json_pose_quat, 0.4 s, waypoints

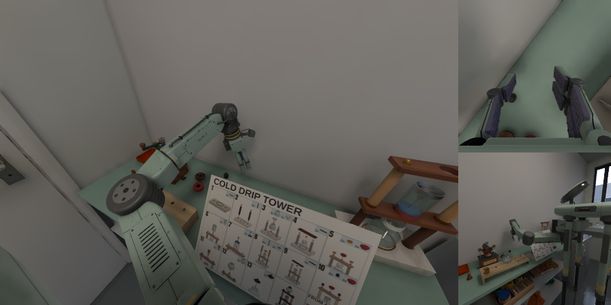R 739 217 921, 19 -26 -94, -79 -61 1, 60. Base. Camera 235 39 1347, 73 36 -57, 44 -90 0
{"arm": {"position": [0.739, 0.217, 0.921], "rotation": [0.076, 0.885, -0.435, 0.147], "gripper": 0.060}, "base": [0.000, 0.000, 0.000]}

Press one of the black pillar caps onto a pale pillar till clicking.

{"arm": {"position": [0.747, 0.314, 0.850], "rotation": [0.068, 0.905, -0.389, 0.161]}}
